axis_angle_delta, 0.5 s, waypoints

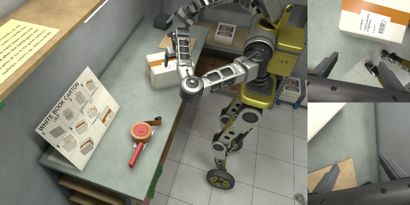R 543 -210 239, 63 12 -76, 75 14 65, 90. L 415 140 258, 17 -20 -96, -77 -64 0, 90. Base. Camera 130 1109 1082, 26 -61 -75, -92 -39 0

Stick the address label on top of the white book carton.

done
